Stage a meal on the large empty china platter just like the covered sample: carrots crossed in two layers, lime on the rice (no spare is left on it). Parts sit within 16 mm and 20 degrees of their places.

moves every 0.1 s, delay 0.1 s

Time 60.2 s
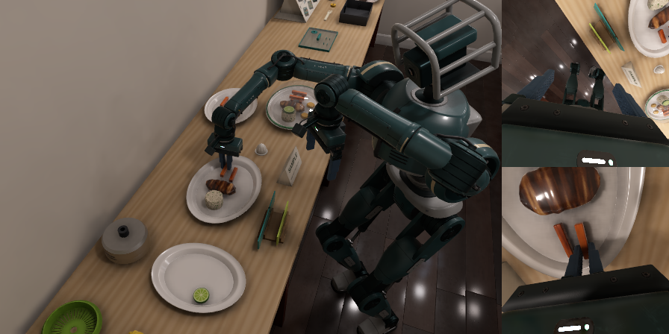C544 R478755516500600499405500531012e527685570 L544683445499600500466500594110e601642398

R500506500
hold
hold
hold
R500500500501500500509
hold
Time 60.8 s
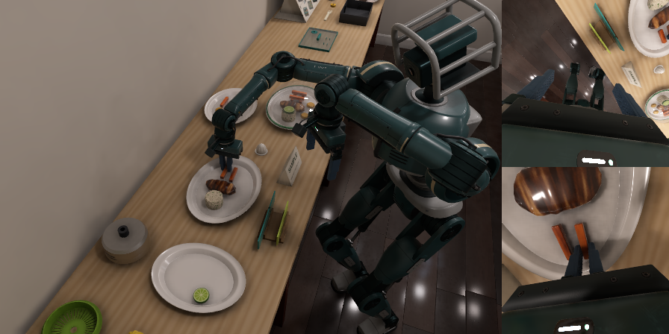C544 R478756516500600500405500531014e527686570 L544683445499600500466500594110e601642398

R500500500500500500500
R500500500
R500494501
R500482503
R499472514
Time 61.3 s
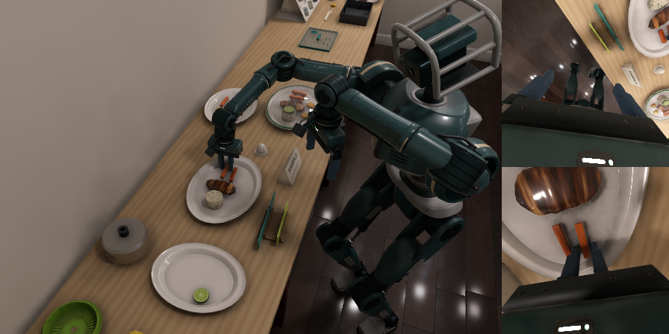C544 R478753516500600500405500531021e528684571 L544683445499600500466500594110e601642398

R498471529
R497476542e512487528
R497484549500501499500
R497491552
R497496554501501500500
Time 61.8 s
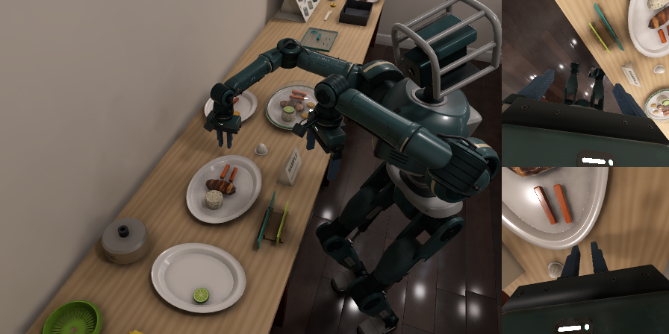C544 R476742538500600500405501532021e534680585 L544683445499600500466500594110e601642398

R497498554
R497499554500501500500
R497499554500501500500
R497500554
R497500553501501500500
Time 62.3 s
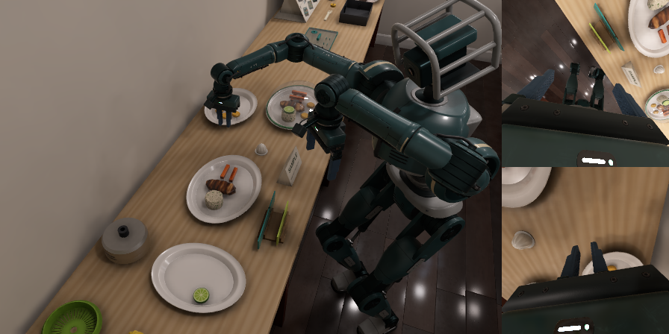C544 R474741567500600500406500533021e542682599 L544683445499600500466500594110e601642398

R497500554
R497500554
R497500554500501500500e507500508
R497500554
R497499554501501500500
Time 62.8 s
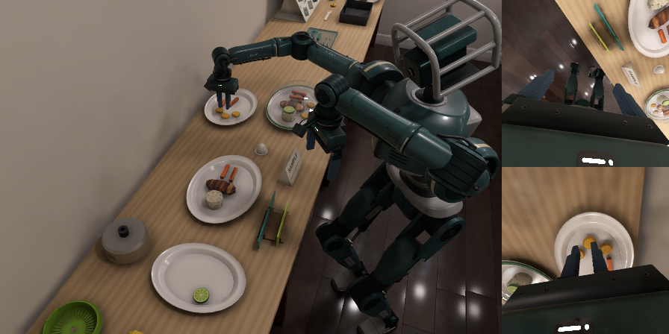C544 R472741595500600499406500535021e547684604 L544683445499600500466500594110e601642398

R498501552
R497503550501501500500
R498508541
R499514526
R499513513
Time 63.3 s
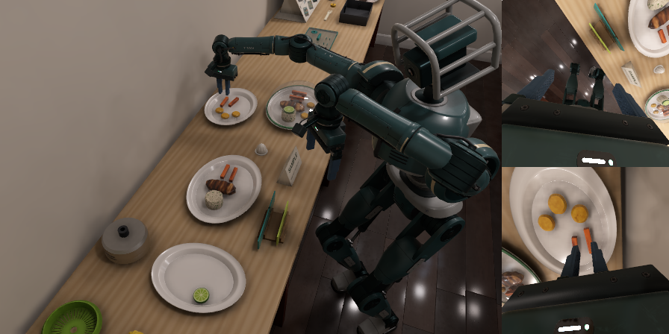C544 R471745618500600500407500536021e545687602 L544683445499600500466500594110e601642398

R499507505
hold
hold
R499510500500499500500
R499519500
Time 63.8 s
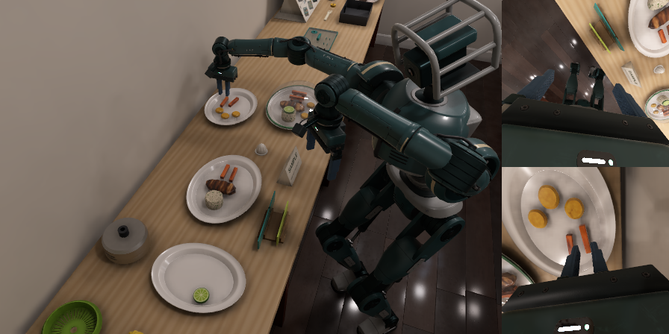C544 R471748619500600500407500536021e544688601 L544683445499600500466500594110e601642398

R499522500500499500500
R500518500
R500512500
R500507500
R500504500
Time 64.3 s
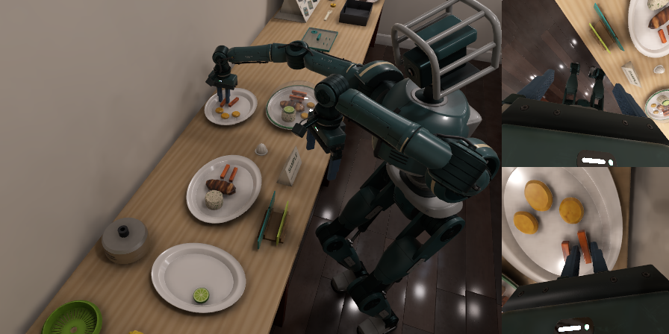C544 R471756619500600501406500535021e543692601 L544683445499600500466500594110e601642398

hold
hold
hold
R500500500500500500489
hold
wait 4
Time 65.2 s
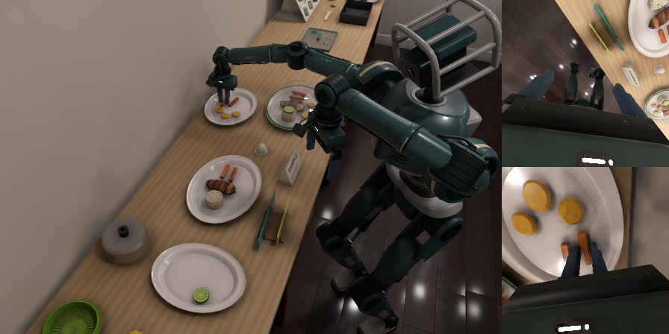C544 R471757619500600500406500535012e543692601 L544683445499600500466500594110e601642398

hold
hold
R500493498
R500480496
R500472487500504500500
R501471472500510500500
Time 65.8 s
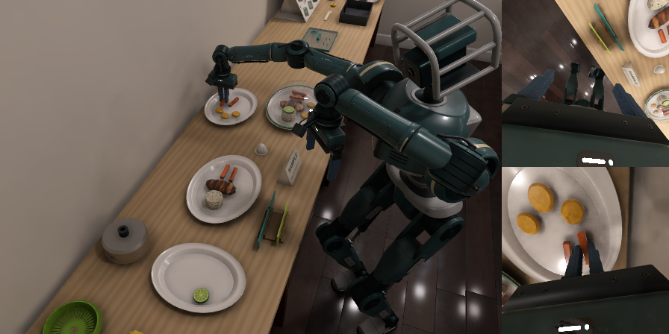C544 R471751618500600500406500535012e544689602 L544683445499600500466500594110e601642398

R502476461500516500500
R503483456499518500500e507488505
R504491454499519500500
R503496453500520500500
R503498454500520500500
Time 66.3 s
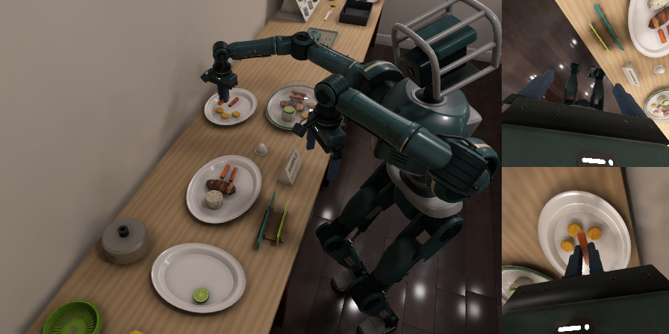C544 R473742597500600500421500561012e547684604 L544683445499600500466500594110e601642398

R503499453499519500500
R504500452499519500500
R503500453500519500500
R503500454500520500500
R503500453500520500500e490494486
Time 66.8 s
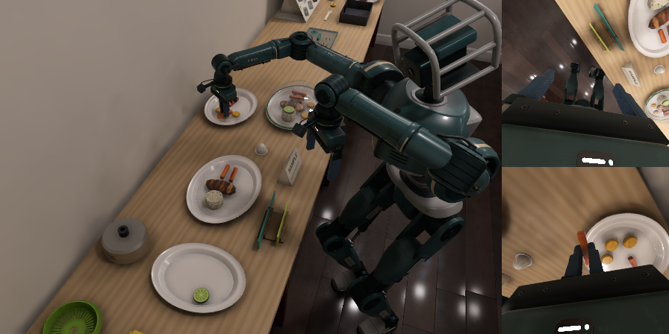C544 R474741572500600500447500585012e543682600 L544683445499600500466500594110e601642398

R504500453499519500500e488494484
R503500453499519500500e488493482
R503500453500520500500
R503500454500520500500
R503500453500519500500
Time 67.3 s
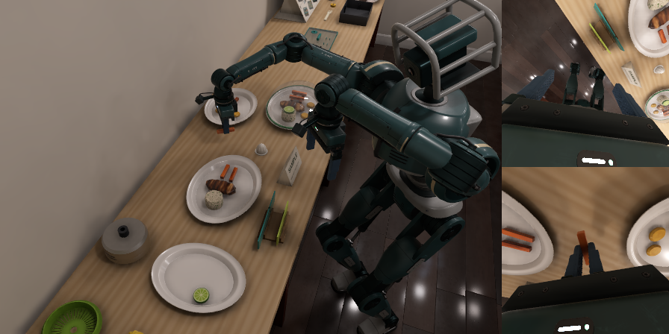C544 R476741547500600500480500598012e536679589 L544683445499600500466500594110e601641398

R503500453500519500500
R503500453500519501500
R503500454499520501500
R503501454499519500500
R503503454500517500500
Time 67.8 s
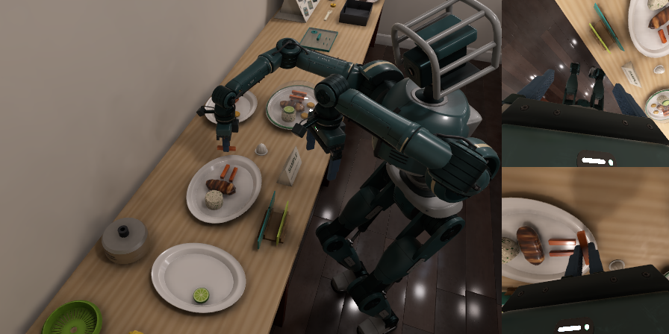C544 R478741522500600500516500599012e529678574 L544683445499600500466500594110e601642398

R503508461500513500500e492498470
R502513473500507500500e494502477
R501513487
R500507495
hold
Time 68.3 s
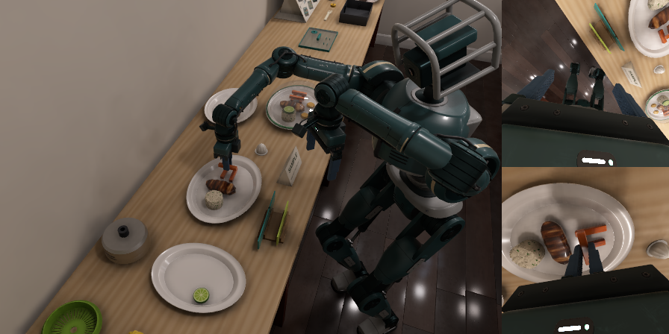C544 R480746507500600500531500595012e527679564 L544683445499600500466500594110e601642398

hold
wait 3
R500500501
hold
hold
hold
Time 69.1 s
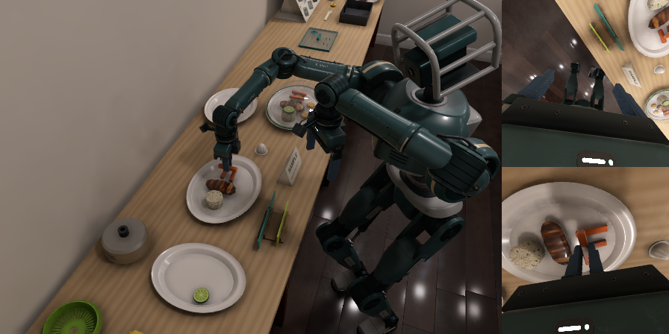C544 R480746507500600500530500595012e527679564 L544683445499600500466500594110e601642398

R499507497500501500500
R498514495
R499515496500501500500
R500511498
R500508500
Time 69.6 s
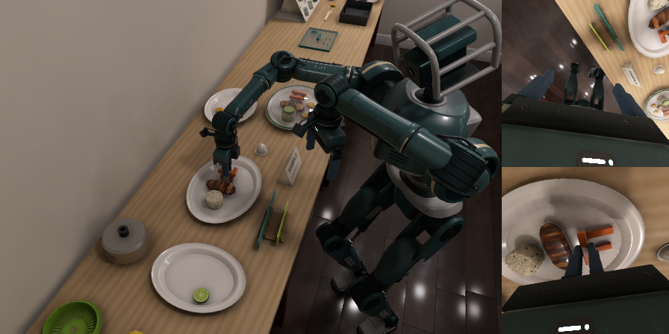C544 R479752506500600500532500595012e526682562 L544683445499600500466500594110e601642398

R500506500
hold
R500501500
hold
hold
R500501500500500500509
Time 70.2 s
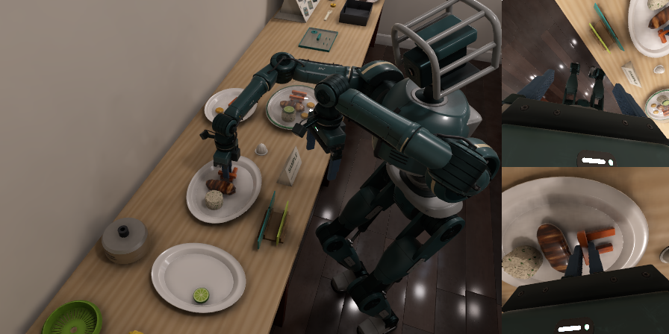C544 R479753506500600500532500595012e526682562 L544683445499600500466500594110e601642398

hold
hold
hold
R500493501
R500480503
R500472515500497500500
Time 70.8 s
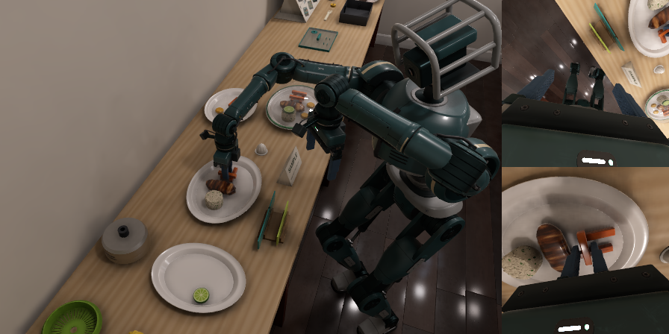C544 R479751506500600500532500595021e526681563 L544683445499600500466500594110e601642398

R501475533500491500500
R501484547500486500500
R501492551500483500500
R501496551500481500500
R501499552500480500500
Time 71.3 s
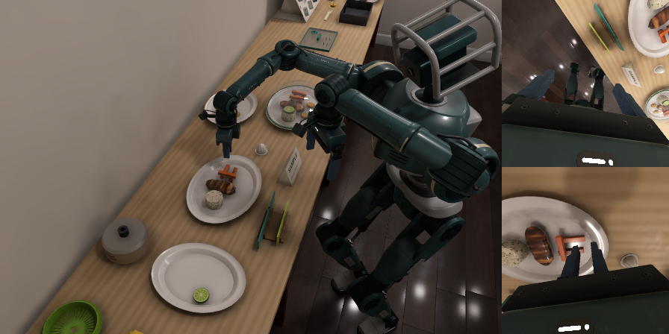C544 R479742526500600500511500599021e532678582 L544683445499600500466500594110e601642398

R501500552500480500500
R501500551501480500500e518502530
R501499551501480499500e519500527
R501500551500480499500
R501500552500480500500
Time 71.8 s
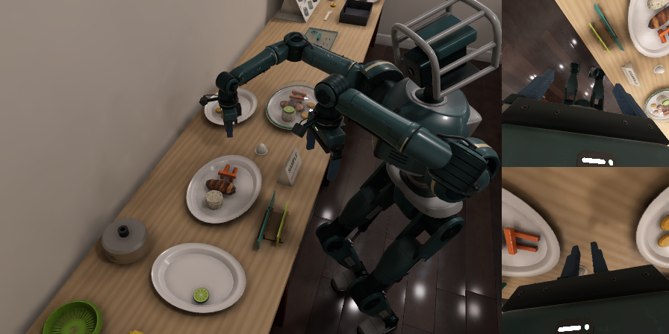C544 R480742554500600500474500597021e542680598 L544683445499600500466500594110e601642398

R501500551500480500500
R501500552501480500500
R501500551501480500500
R501500551501480500500
R501500552500480500500
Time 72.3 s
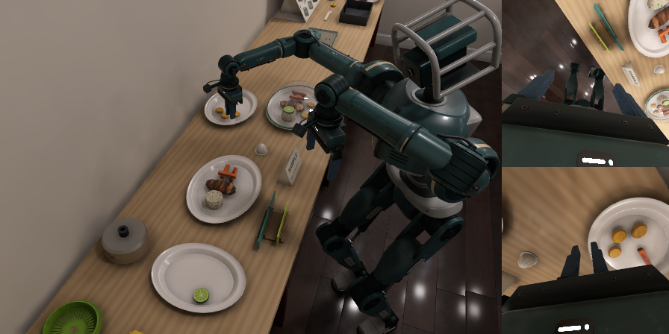C544 R480742581500600500441500581021e551684608 L544683445499600500466500594110e601642398

R501500552500480499500
R501500551500480500500
R501501551501481500500
R502503551501482500500
R501508543501486500500
